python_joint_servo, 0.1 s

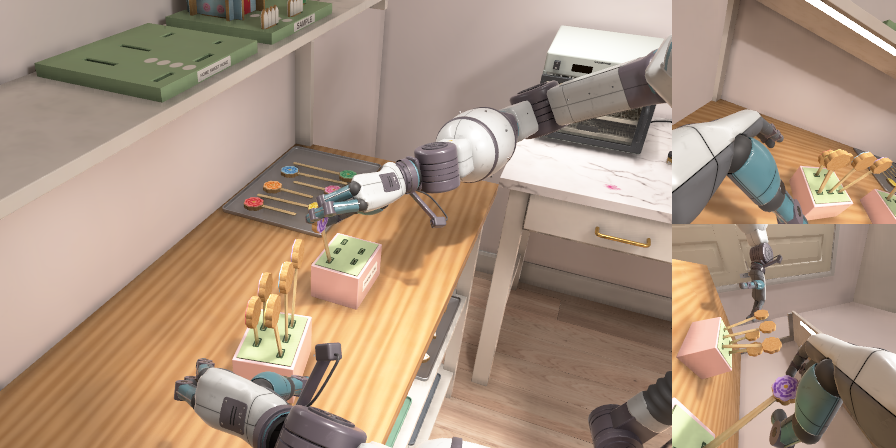R joints 60 50 -60 119 -16 -28 31, 740 -72 192, 86 7 -50, 25 80 54, 36, tips 22 19 142, 23 98 144, 9 53 90. L joints 51 52 -27 89 100 -47 18, 778 296 162, -2 -82 -57, -100 3 0, 119, tips 21 14 152, 30 -130 154, 6 -130 154. Torso joints 488. Base. Camera 622 886 786, 7 -85 -53, -99 -11 3
right.servo_j([1.053, 0.872, -1.043, 2.076, -0.279, -0.481, 0.539])
right.gripper.move(0.036)
right.move_thumb(0.022, 0.019, 0.142)
right.move_index(0.023, 0.098, 0.144)
right.move_middle(0.009, 0.053, 0.090)
left.servo_j([0.888, 0.906, -0.464, 1.547, 1.741, -0.820, 0.316])
left.gripper.move(0.119)
left.move_thumb(0.021, 0.014, 0.152)
left.move_index(0.030, -0.130, 0.154)
left.move_middle(0.006, -0.130, 0.154)
torso.move(0.488)
base.move(0.000, 0.000, 0.000)

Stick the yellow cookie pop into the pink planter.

right.gripper.move(0.037)
right.move_thumb(0.022, 0.019, 0.143)
right.move_index(0.022, 0.098, 0.144)
right.move_middle(0.009, 0.054, 0.093)
left.move_thumb(0.021, 0.013, 0.152)
